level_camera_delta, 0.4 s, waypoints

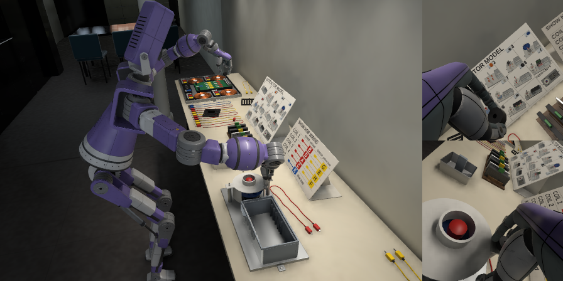R 175 767 993, -1 100 0, 7 0 100, 37, tips 15 13 124, 16 85 125, 7 44 74, -10 40 66. L 50 515 1675, 1 100 0, -100 1 -3, 12, tips 17 -27 124, 16 -63 126, 7 -45 63, -10 -43 56. Base. Camera 883, -3 49 87, 100 6 0

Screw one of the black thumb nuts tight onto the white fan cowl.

R507500511500500500501t500500500i497500500m500500500r500500500 L500500500500500500488t502483495i502516495r500500500 B500500500
